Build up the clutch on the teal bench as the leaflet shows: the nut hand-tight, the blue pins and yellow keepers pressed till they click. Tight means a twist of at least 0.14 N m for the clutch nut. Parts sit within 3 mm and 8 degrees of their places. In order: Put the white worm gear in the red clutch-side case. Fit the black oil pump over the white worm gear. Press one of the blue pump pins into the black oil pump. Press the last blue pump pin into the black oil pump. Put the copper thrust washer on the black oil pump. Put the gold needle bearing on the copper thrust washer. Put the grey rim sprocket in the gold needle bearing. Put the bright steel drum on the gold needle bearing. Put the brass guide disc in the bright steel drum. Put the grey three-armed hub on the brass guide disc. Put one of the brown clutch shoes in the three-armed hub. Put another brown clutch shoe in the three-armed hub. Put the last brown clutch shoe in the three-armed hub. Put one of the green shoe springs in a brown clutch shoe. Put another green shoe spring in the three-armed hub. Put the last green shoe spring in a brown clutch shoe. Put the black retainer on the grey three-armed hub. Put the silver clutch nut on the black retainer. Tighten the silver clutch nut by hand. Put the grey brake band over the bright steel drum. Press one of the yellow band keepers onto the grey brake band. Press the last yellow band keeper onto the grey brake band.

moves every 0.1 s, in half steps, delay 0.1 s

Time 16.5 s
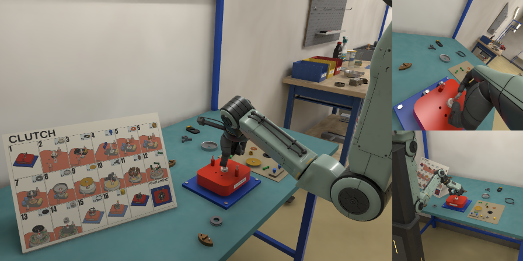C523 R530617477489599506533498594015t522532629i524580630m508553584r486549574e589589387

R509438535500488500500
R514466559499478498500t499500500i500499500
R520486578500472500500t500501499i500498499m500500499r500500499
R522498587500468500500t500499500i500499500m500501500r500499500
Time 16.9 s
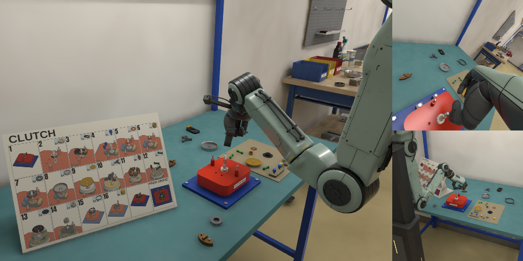C523 R533608489489599503518499598010t522535628i524576630m508552589r486549580e585588394

R523504591503466500500t500499500r500499500
R523506591503466500500t500502499i500497499m500500499r500500499
R523506591501466502500t500501500i500500501m500500501r500501500
R523504591501466502500t500502500i500498500m500499500r500501500
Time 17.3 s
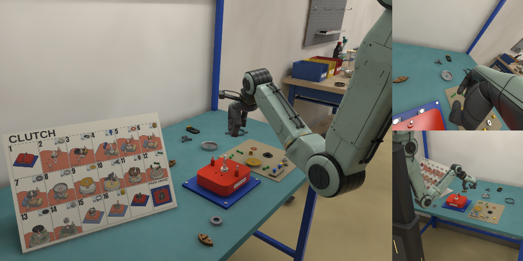C523 R537609509488599500492499600008t522536628i524574630m508553589r486548579e582586406

R523504591503466500500t500501501i500502501m500500501r500500501
R523506591503466500500i500501500
R523506591501466502500
R523504591503468503500
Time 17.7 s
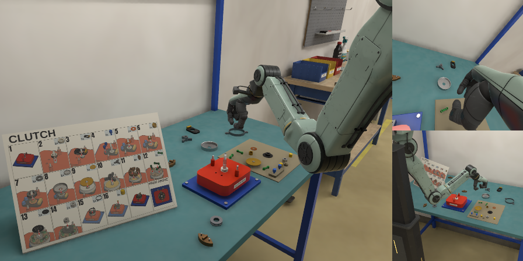C523 R542610529489599497465499594008t522537629i524575631m508553590r486548580e582581424

R523504591504468502500
R520506585503468500500
R518504579501472502500
R516504571501474502500
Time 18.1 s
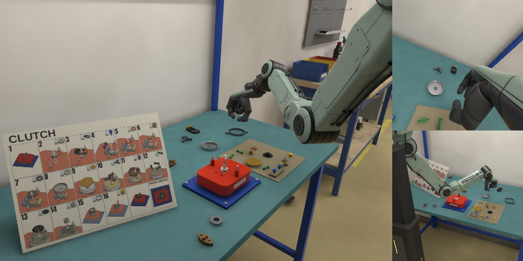C523 R547611548489599495444498583008t522537629i524575631m508553590r486548580e584570445

R515504561503476500500
R512504551503482500500
R507502533501488502500
R504500517500494500500
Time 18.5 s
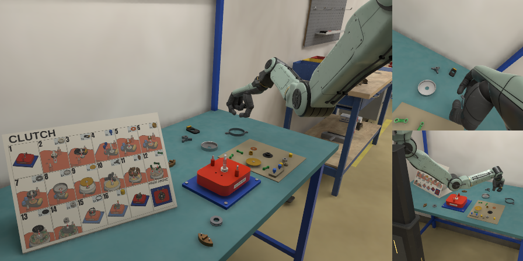C523 R549612559489599494433497574008t522537629i524575631m508553590r486548580e585560456

R501500507
R498500501
hold
hold
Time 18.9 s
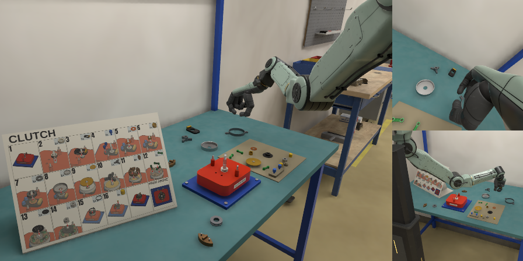C523 R550612560489599493432498573008t522537629i524575631m508553590r486548580e586557460

R500504500
R500514500e500514500
R500528500e500532500
R499540498e502544499
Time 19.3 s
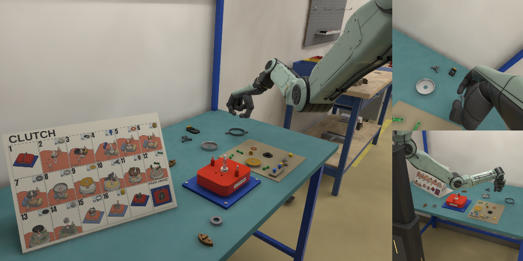C523 R550615560489599493432498573008t522537629i524575631m508553590r486548580e586558460

R500550500e502544499
R500552500e500542500
R500546500e500542500
R500542500e500542500
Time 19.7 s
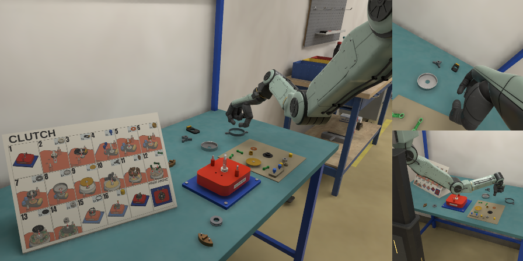C523 R549627560489599493432498573008t522537629i524575631m508553590r486548580e586570459

R500540500e500542500
R500538500e500542500
R500538500e500542500
R499534498e500542500
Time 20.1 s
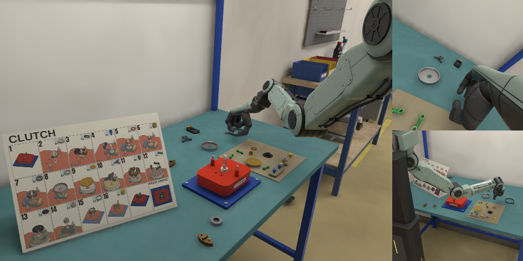C523 R549635560489599493432497573008t522537629i524575631m508553590r486548580e586577460

R499520498e500532500
R500506500
hold
hold
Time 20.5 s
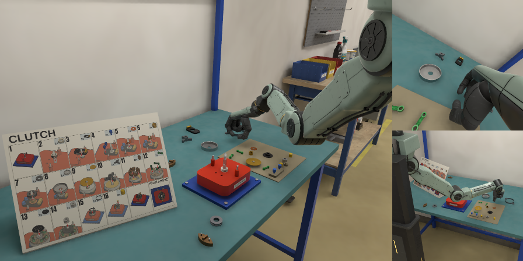C523 R549638560489599494432497573008t522537629i524575631m508553590r486548580e586584459

hold
hold
B502500500
B509500500
B519500500
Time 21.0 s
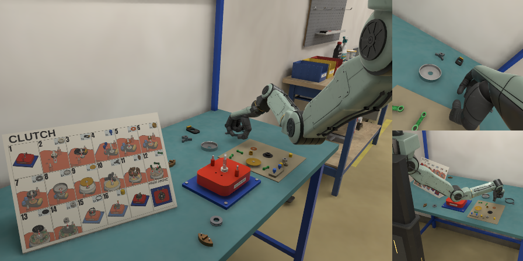C523 R549638561489599494432497573008t522537629i524575631m508553590r486548580e584583460

B529500500
B538500499
B545500499
B551500499
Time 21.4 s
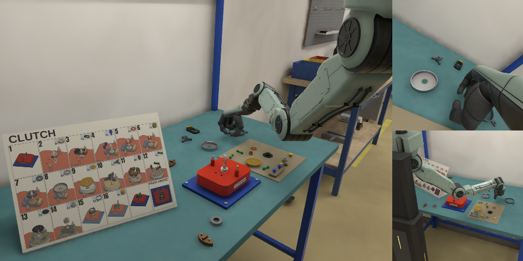C523 R538638569489599494432497573008t522537629i524575631m508553590r486548580e572583470

B555500499
B557500499
B557500500
B555500500
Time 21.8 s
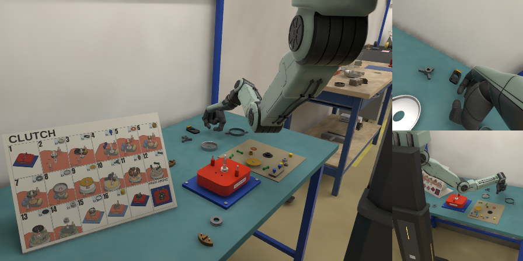C523 R519639584489599494432497573008t522537629i524575631m508553590r486548580e552583486

B550500500
B544500499
B537500499
B528500500
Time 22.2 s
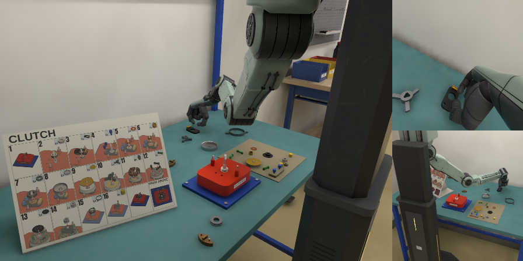C523 R503639596490599493432498573008t522537629i524575631m508553590r486548580e539583495

B518500500
B508500500
hold
hold
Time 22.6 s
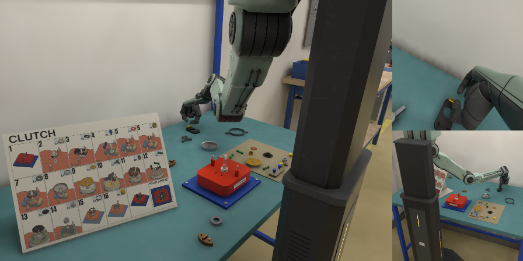C523 R496639602490599493432498573008t522537629i524575631m508553590r486548580e532583501

hold
hold
R493510498
R492514494500498500500
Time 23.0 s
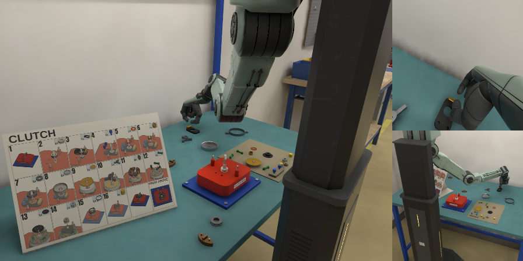C523 R497639602489599494432498573008t522537629i524575631m508553590r486548580e532584501

R495510494
hold
hold
hold
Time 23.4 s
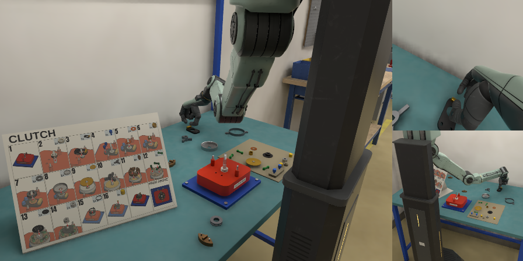C523 R496641601489599493431498573008t522537629i524575631m508553590r486548580e532584500

hold
hold
hold
R503508503
R504518505503500500500
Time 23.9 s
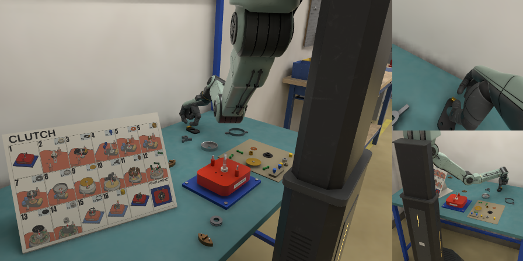C523 R496641601489599493431498573008t522537629i524575631m508553590r486548580e532584500

R503518503
R502514499
R500508500
hold
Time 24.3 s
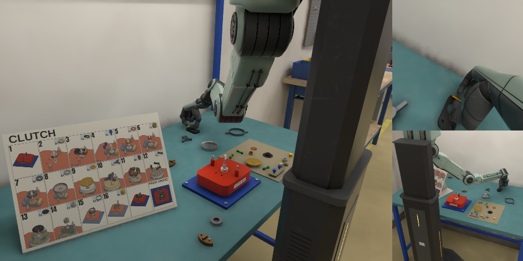C523 R496645601489599494431497573008t522537629i524575631m508553590r486548580e532584500

hold
Rt500501500i500498500
Rt500504500i501495500
hold
Rt500503500i501495500
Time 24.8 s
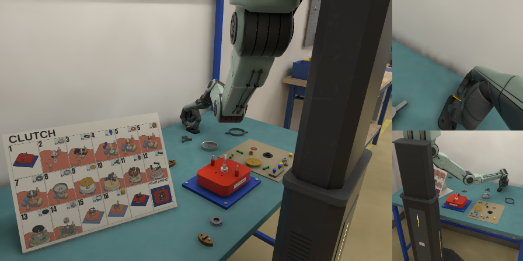C523 R496645602489599495431497573004t522539629i524572631m508553590r486548580e532584500

Rt500503500i500495500
Ri500495500
Rt500503500i500495500
Rt500501498i500498498m500500499r500500499
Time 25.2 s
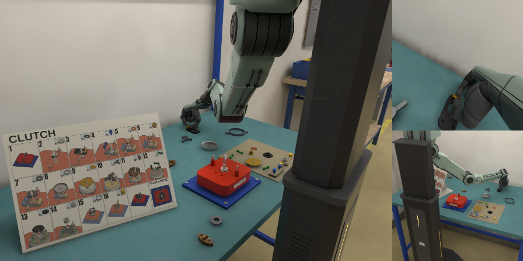C523 R496645602489599495431497573000t522542629i524568631m508553590r486548580e532584500

Rt500504497i501496497m500500496r500500497
Rt501506496i502494495r500500496
Ri501494497m500500496
Rt501507497i501493497m500500496r500500497
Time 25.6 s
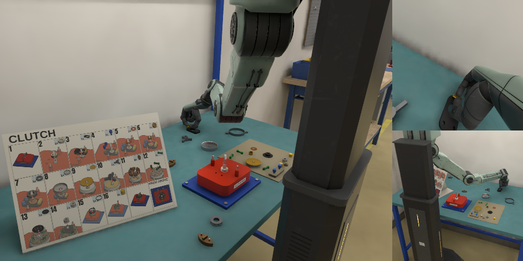C523 R496645602489599495431497573000t522542628i525567630m508553586r486548576e532584500

Rm500500496r500500497
Rm500500496r500500497
Rm500500496r500501497
R500496500m500500496r500501497
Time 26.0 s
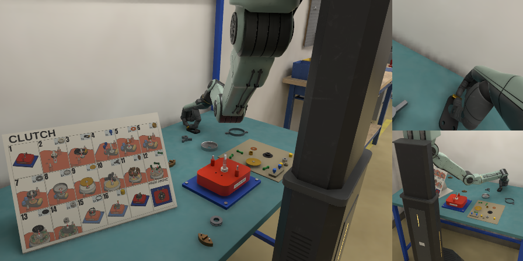C523 R496645602489599495431497573000t522542628i525566631m508553580r487549572e532584500

R500488500500502500500
R502482499500508500500m500501497r500501497
R500486497500518500500
R500494497500528500500
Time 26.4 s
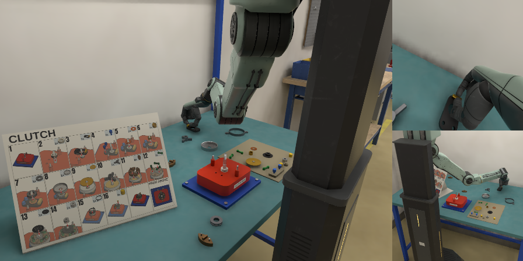C523 R496642601489599496437496577000t522542628i525566631m508554576r486550569e532586498

R500500497500534500500r500502498
R502500499500536500500
R499500498500536500500
R499500498500538500500
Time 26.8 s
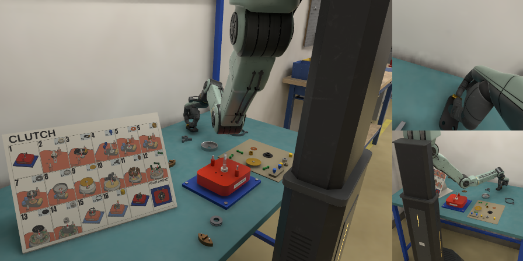C523 R496642601487599499460496592000t522542628i525566631m508554576r486552567e530592491

R500500497499538498500
R500500497499536498500
R502500499500536500500
R500500500502538499500
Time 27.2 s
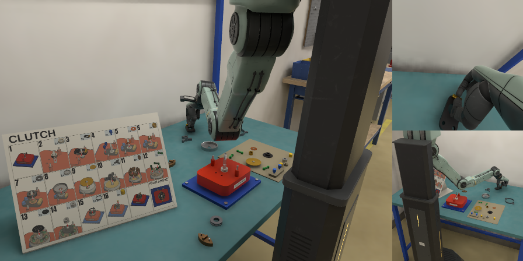C523 R497642601487599502488497599000t522542628i525566631m508554576r486552567e527595486

R499500498500538497500
R497500497500536500500
R499500498500536500500
R500500497499538498500
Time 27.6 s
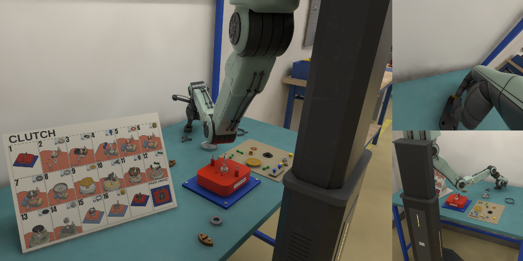C523 R496642601488599505517497598000t522542628i525566631m508554576r486552567e523596484

R500498500499538498500
R499500498499536498500
R499500498502538499500
R499500498502538499500
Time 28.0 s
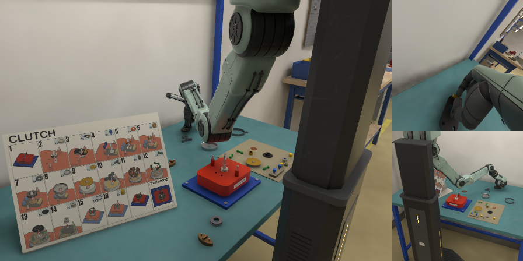C523 R497642601490599508542497591000t522542628i525566631m508554576r486552567e520595485

R499498498499536498500
R499498498499536498500
R500500497499532498500
R499502498500524500500
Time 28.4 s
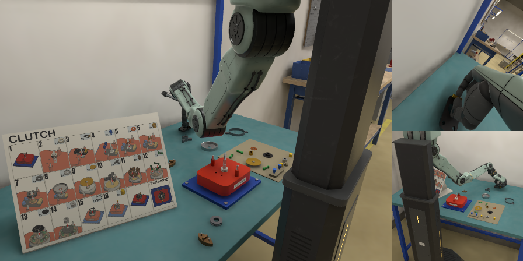C523 R497642600493599511568497574000t522542628i525566631m508554576r486552567e514591488

R500510500500514500500
R500516500499506498500
hold
hold
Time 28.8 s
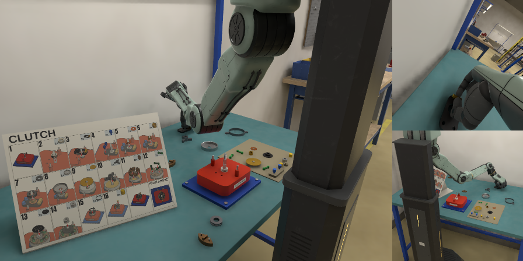C523 R497644601494599511573497569000t522542628i525566631m508554576r486552567e512589490

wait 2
Rt501503499i501496498
R500502500t501500500i500499500
Rt500499500i500501500
hold
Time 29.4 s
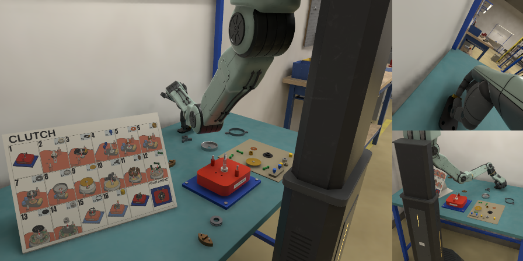C523 R497645600494599511572497569000t523541629i525567631m508554576r486552567e512589490

Rt500499500i500501500
Rt500499500i500502500
Rt500495500i499506500m500500501r500500501
Ri499507500m500499506r500498505
Rt500497500m500500507r500498506
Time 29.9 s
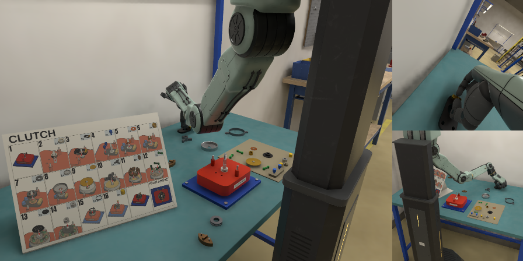C523 R497644600494599511572497569006t522538628i524571631m508554577r486552568e512589490

Rt500501500m500500507r500499506
Rm500500507r500499507
Rm500499506r500499506
Rr500499505
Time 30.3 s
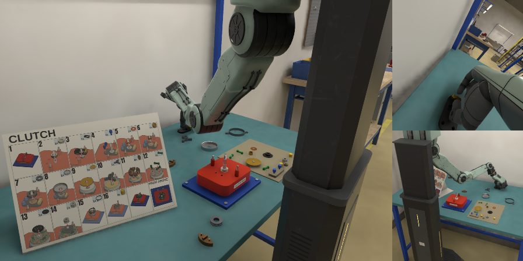C523 R497644600494599511572497569007t522538628i524575631m508553586r487549576e512589490

Rm500500502r500499502
hold
R500492500
R500482500
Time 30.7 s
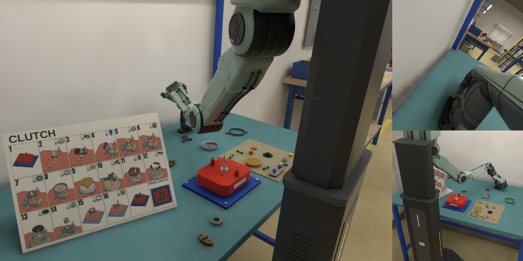C523 R497644600494599511572497569007t522538628i524575631m508553589r487548580e512589490

R500470500500496500500t500496500i499503499
R500458500500488500500t500492501i499507499
R502464499500478500500t500491501i499508500
R501480502500470500500i499506500
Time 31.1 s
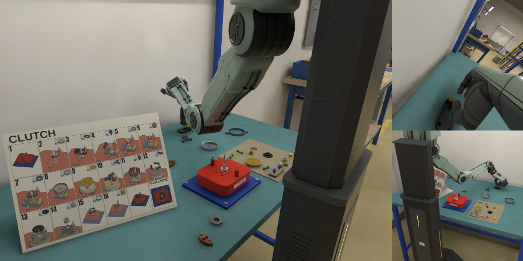C523 R497637600494599510568497574015t522533629i523580630m508553589r487548579e514591489

R501494502500466500500t500497500
R501498502501466502500
R500498503501466502500
R500498500498464501500
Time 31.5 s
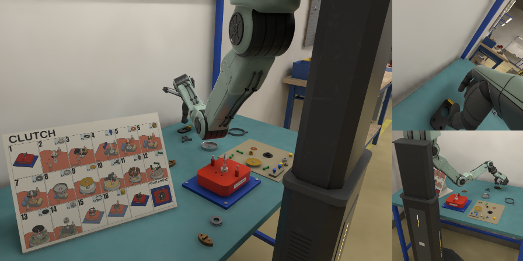C523 R497635601491599509547496588021t522528629i522584630m508553589r487548579e518594486

R500500500498464501500
R501498502501466502500
R500498503501466502500
R501500502500464500500
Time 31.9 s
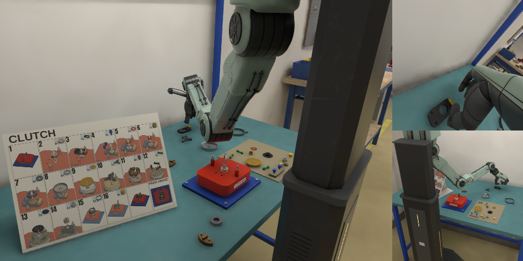C523 R496635601489599506524497597021t522528629i522584630m508553589r487548579e522595485

R500500500500464500500
R500498500501466502500
R498498501500466503500
R501500502498464501500
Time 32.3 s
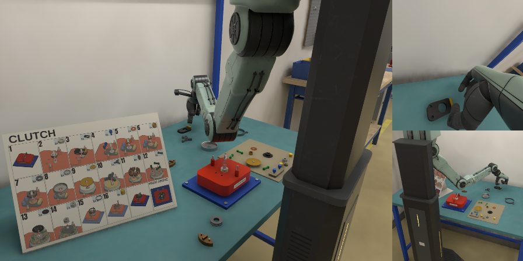C523 R496635601488599503493497600021t522528629i522584630m508553589r487548579e526595487

R500498503500464500500
R500498503500466500500
R498500501498464501500
R500500500498464501500
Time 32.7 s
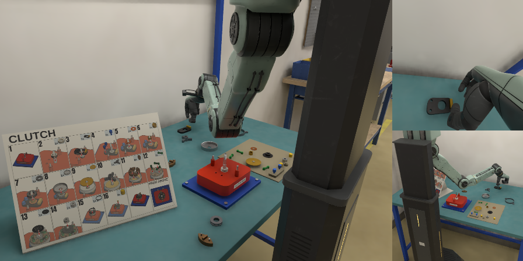C523 R496635601488599499466497594021t522528629i522584630m508553589r487548579e529592492

R501498502501466502500
R501500502501466502500
R500506500498468501500
R498514501498472501500
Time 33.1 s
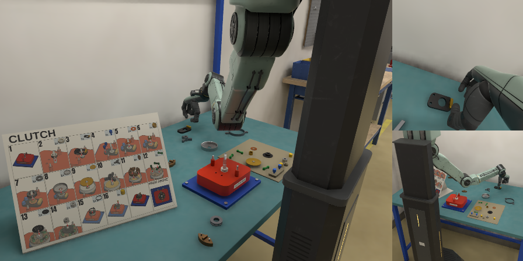C523 R496635601489599496442497581021t522528629i522584630m508553589r487548579e532587498

R500522500500480500500
R500524500500490500500
R500520500500496500500
R500508500
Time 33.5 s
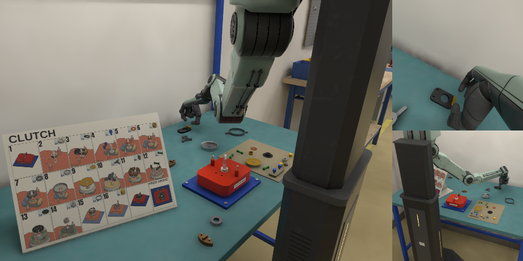C523 R496640601489599494432497573021t522528629i522584630m508553589r487548579e532584501

hold
hold
hold
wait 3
R497504500500496500500
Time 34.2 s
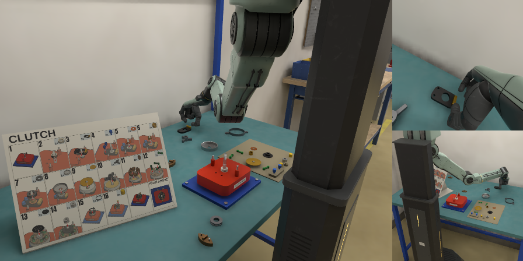C523 R496640601489599494432497573021t522528629i522584630m508553589r487548579e532584500

R496512501500490500500
R497518503
R500522500
R500512500
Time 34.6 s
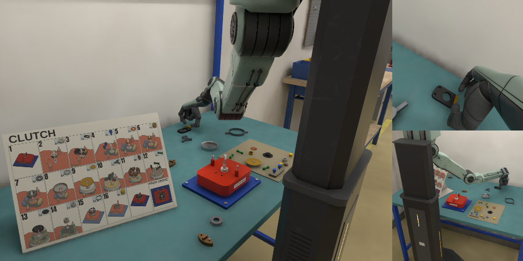C523 R495643602489599493428497570021t522528629i522584630m508553589r487548579e532582502

hold
hold
Rt500502500i500498500
Rt500505500i501495500
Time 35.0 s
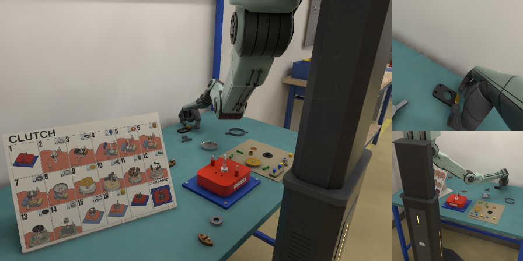C523 R495645602489599494428497570021t522528629i522584630m508553589r487548579e532582502

hold
Ri501495500
Ri500495500
Rt500502499i500495500
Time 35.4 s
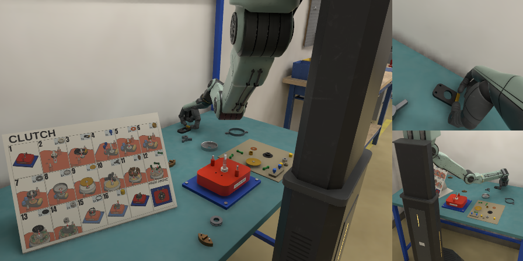C523 R495645602489599494428497570014t522533629i523579630m508553589r487548579e532582502

Rt500498499i500499500
Rt501502498i501497498m500500499r500500499
Rt501507497i501494496m500500496r500500496
Rt501510497i501492496
Rm500500496r500500496
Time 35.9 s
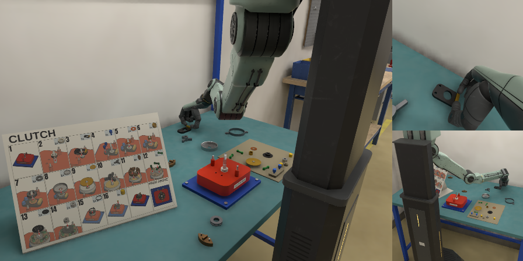C523 R495645602489599494428497570011t523534628i524576630m508553587r487548577e532582502

Rt501509497i502490496m500500496r500500497
Rt500509497m500500496r500500497
Ri502489496m500500496r500501497
R500502500m500500496r500501497
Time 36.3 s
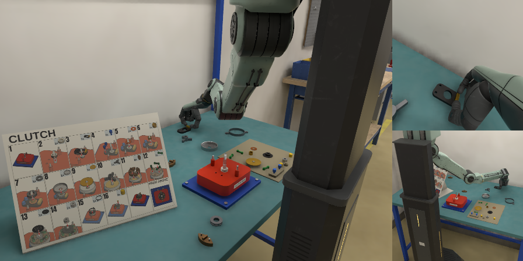C523 R496644602489599494428497570011t523535628i524576630m508553582r487548573e532582502

R500500500
R500494500t500509496m500500497r500501497
R500486500
R500478500m500501498r500501498
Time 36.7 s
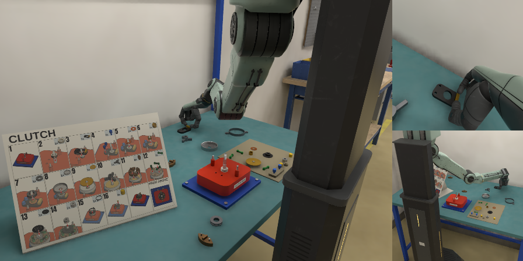C523 R495643602489599494428497570011t523534629i524576631m508553578r487550569e532582502

R500470500
R500468500m500501499r500501499
R500470500
R500482500
